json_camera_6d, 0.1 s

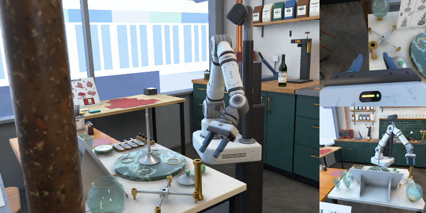R 185 168 1066, -56 78 -26, -56 -13 82, 62. Base. Camera 557, -5 -98 -20
{"arm": {"position": [0.185, 0.168, 1.066], "rotation": [-0.607, -0.605, -0.515, -0.560, -0.134, 0.817], "gripper": 0.062}, "base": [0.000, 0.000, 0.000]}

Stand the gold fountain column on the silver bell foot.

{"arm": {"position": [0.181, 0.183, 1.067], "rotation": [-0.607, -0.605, -0.515, -0.560, -0.134, 0.817], "gripper": 0.062}, "base": [0.000, 0.000, 0.000]}
